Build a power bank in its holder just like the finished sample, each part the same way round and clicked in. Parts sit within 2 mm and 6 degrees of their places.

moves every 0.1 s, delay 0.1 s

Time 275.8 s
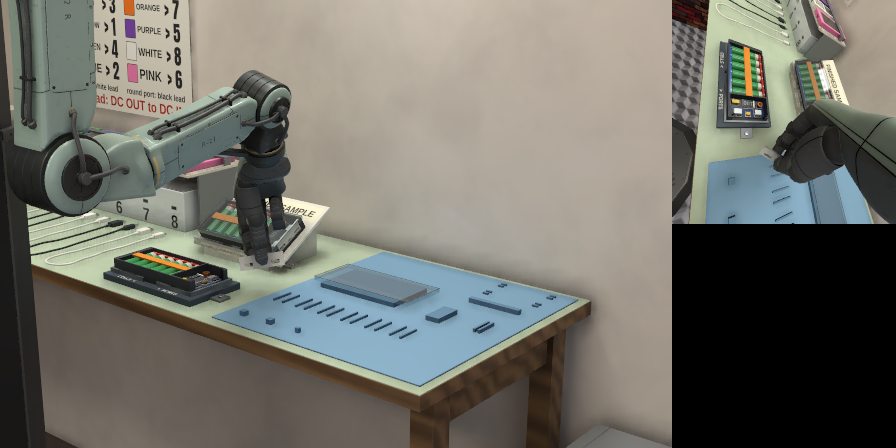C516 R463623657516597481474523594000t519548648i531565650m508565649r486551567e411572576

R457496514498465500500
R471500510499476501500
R484505505500487501500
R493506502500495501500
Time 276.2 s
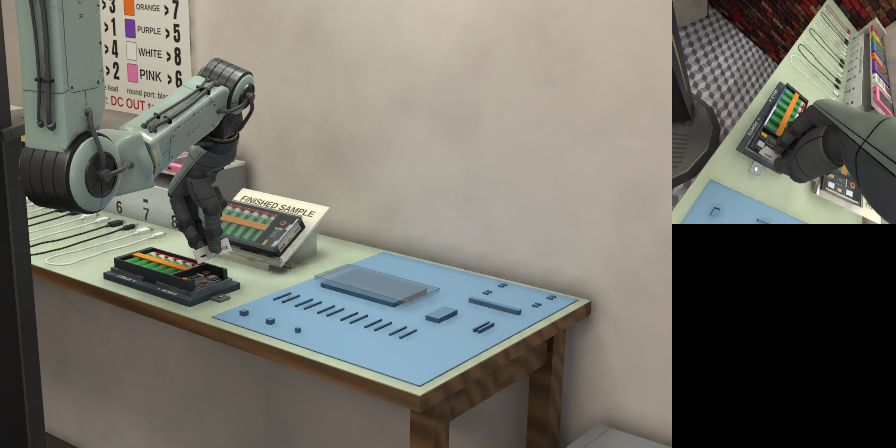C516 R445622664527596489431527567000t519548648i531565650m508565649r486551567e414572579

hold
R500500500
hold
hold
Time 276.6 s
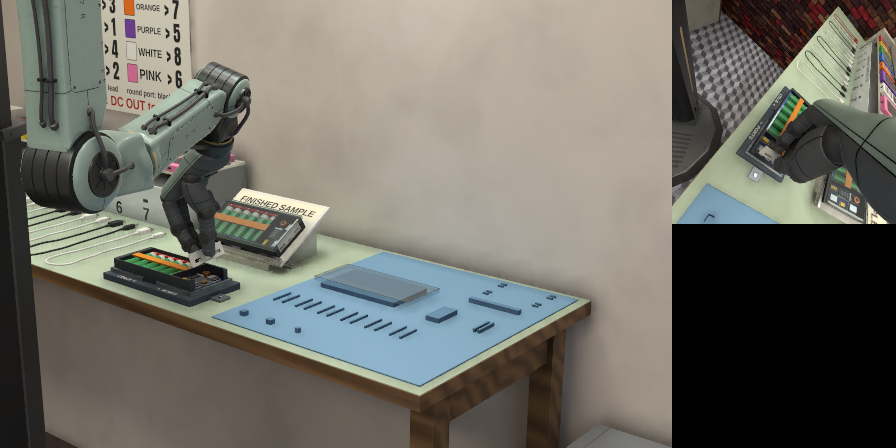C516 R443623664527596490428527563000t519548648i531565650m508565649r486551567e414572579

R500505500
R500512500499500499500
R500513499500500499500
R499508499501500498500
